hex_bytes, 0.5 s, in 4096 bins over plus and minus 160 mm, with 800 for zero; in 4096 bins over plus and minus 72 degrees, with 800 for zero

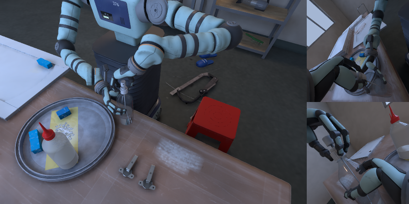R -83 561 461, 96 22 -18, -19 1 -98, 57, tips 12 3 105, 18 72 105, 3 73 105. L -86 476 467, 0 100 0, 100 0 3, 18, tips 15 -23 104, 21 -53 105, 2 -55 105. Camera 679, 4 76 65, 100 -5 0

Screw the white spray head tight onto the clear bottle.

8017FE8008008008007C08008008008008008008008008008078147FA8007F9A6FF3F7CA87585880A7BB8258087B9824
